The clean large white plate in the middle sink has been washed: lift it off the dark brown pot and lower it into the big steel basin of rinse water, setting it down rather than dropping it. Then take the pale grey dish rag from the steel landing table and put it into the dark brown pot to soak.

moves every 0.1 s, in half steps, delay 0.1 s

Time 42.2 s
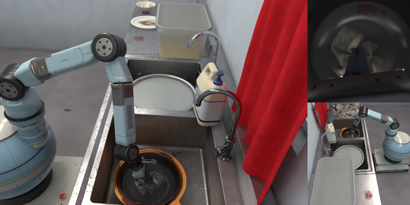C539 R502762426545589498495500400003e458616485

R500496500500500498537
hold
hold
hold
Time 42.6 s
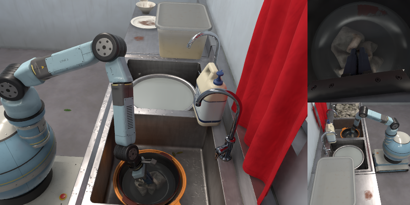C539 R503762426546589498495500400012e458616485

hold
hold
hold
hold
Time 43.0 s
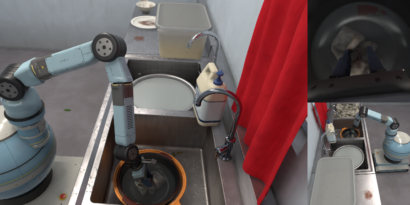C539 R503762426546589498495500400040e458616485

R498484500500500500540
R496464500500500500540
R494436499500500500540e477450508
R492412499500500500540
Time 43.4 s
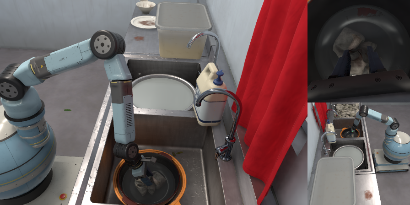C539 R502759426546589498495500400041e457613485

R486396501500500500540
R482394502500500500535
R478396502500500498500e443416512
R472396501e441418512
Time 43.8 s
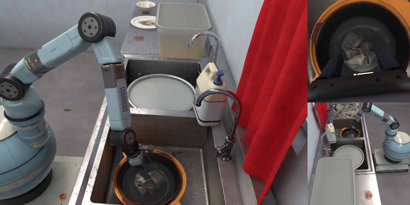C539 R499737426546589498495500400082e448596486

R468396501500500496500e435418511
R464398502500500496500e430420507
R462402502500500496500e426424508
R460402502499500494500e422426506
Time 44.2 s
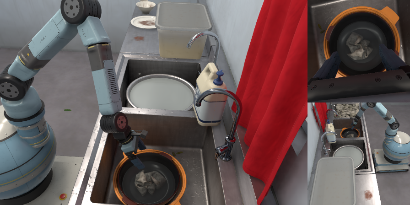C539 R493716427548588497495500400094e434579489

R464412502e428438506
R472432501502500496500e442452504
R482458500
R492480499
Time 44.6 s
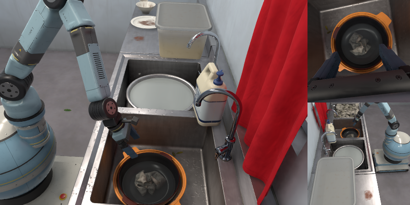C539 R486700427551586497495500400094e419566490

hold
hold
hold
hold
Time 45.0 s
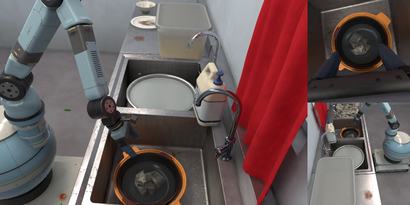C539 R485699427551586498495500400094e417564490

hold
hold
hold
hold
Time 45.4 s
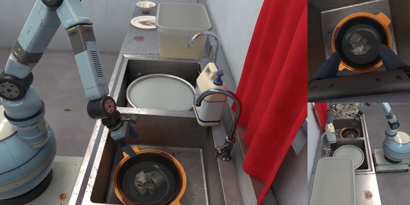C539 R485699427551586498495500400094e417564490

hold
hold
hold
hold
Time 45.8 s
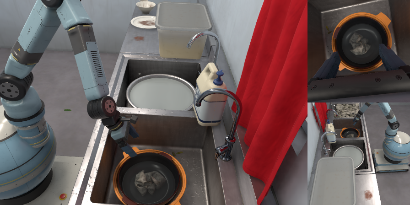C539 R486699427551586498495500400094e417564490

hold
hold
hold
hold
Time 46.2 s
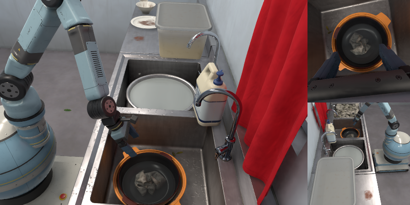C539 R486699427551586498495500400094e417564490

done
